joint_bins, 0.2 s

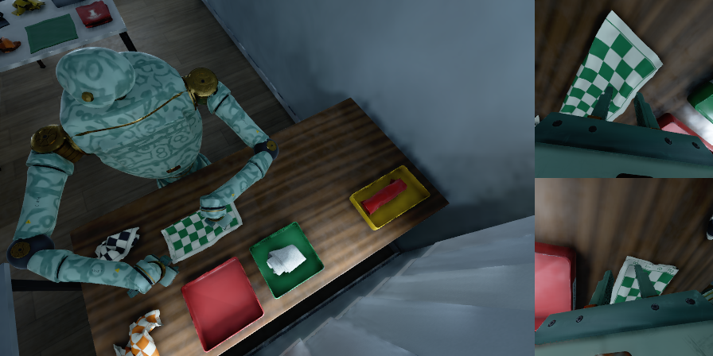R joints 97 32 -102 85 -108 94 84, 515 -157 68, -21 9 -97, -87 -48 14, 38. L joints 72 24 -68 102 117 -127 50, 457 72 91, -9 -7 -99, 91 40 -11, 38. Torso joints 256. Base. Camera 763 118 1005, -37 21 -91, 50 87 0

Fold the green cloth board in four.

130 127 125 130 128 128 108 88 132 122 118 139 121 134 165 88 128 128 128 128
